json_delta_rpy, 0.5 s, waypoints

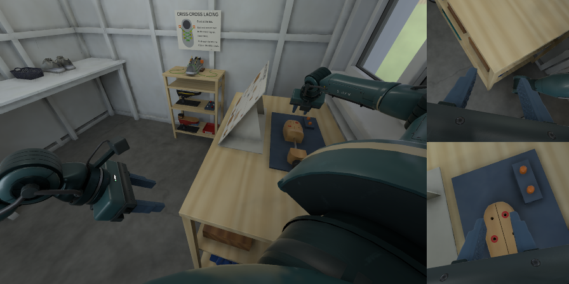R 364 -764 877, 28 -49 -82, -87 -49 -1, 36. L 357 -84 889, -6 -64 -77, -99 14 -3, 60. Base. Head -39 39. Camera 96 -54 1229, 60 -49 -63, -63 -78 0

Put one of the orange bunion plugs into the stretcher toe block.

{"right": {"position": {"x": -38.3, "y": -9.6, "z": 0.4}, "rotation": {"roll": -0.1, "pitch": -0.1, "yaw": -3.5}}, "left": {"position": {"x": 0.2, "y": -0.2, "z": -0.1}, "rotation": {"roll": -0.1, "pitch": 0.1, "yaw": -0.2}}, "base": {"forward": -10.8, "left": -11.7, "turn_left": 3.5}}
